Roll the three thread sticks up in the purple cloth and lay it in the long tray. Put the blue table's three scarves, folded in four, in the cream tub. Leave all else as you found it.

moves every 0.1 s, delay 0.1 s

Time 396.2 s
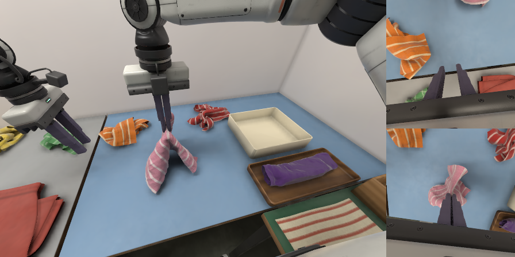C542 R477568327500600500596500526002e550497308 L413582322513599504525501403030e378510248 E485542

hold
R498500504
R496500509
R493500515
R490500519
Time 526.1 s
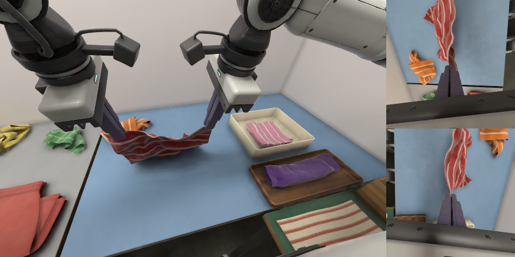C542 R507560324483595525479472594002e591514307 L453557310494596528523528407002e397484247 E485542

R506462485504500501500e502479490 L505462485503501501500e503486480
R506463485504500500500 L505463485504500501500
R505466486503500500500 L504466486504500501500
R504472489502500501500 L503472488503500500500
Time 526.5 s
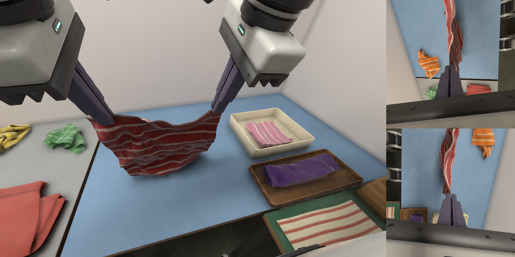C542 R510542317482593531479466592002e592506303 L455540304492594533522534409002e399478238 E485542

R504480493502500501500 L502480492
R503487495 L502487495501500501500
R501494498 L501494498
hold
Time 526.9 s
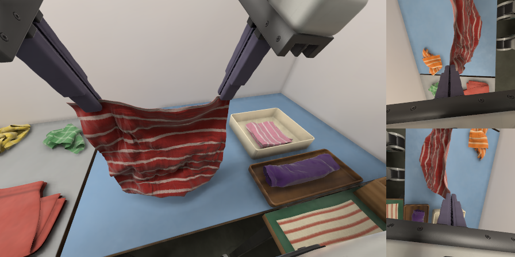C542 R512532313481592534480463591002e592502301 L456530300491593537521538410002e400475234 E485542

L500500500
R500500500
hold
hold
